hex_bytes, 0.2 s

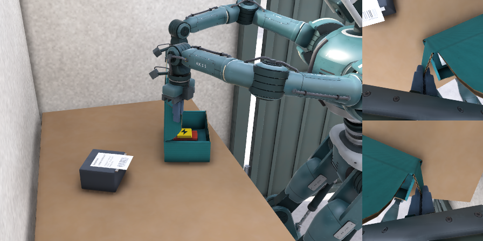R -6 569 1383, -2 100 0, -59 -2 81, 2. L -4 572 1108, -3 100 1, 58 1 81, 2. Base. Camera 756, 1 47 89, 100 -1 0

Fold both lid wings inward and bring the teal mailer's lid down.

7FA74E8067DF82CB1CFFF8018B880781B82C4EBFFF800800800
